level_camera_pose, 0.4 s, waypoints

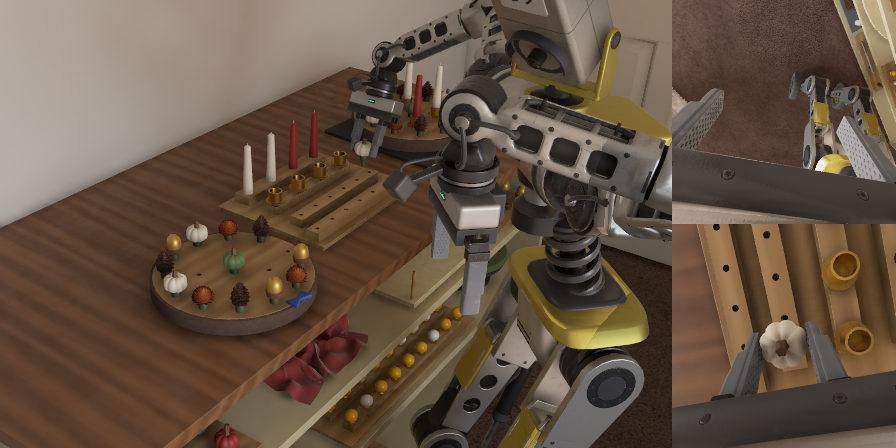R 90 818 1810, -24 91 -34, -82 0 57, 41. L 158 558 885, 0 100 0, -18 0 98, 110. Base. Camera 914, 2 49 87, 100 -3 0
R522704703476591466418500557041 L540639471500600500482500598110 B500500500

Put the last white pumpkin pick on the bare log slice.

R502701671476591466418500557031
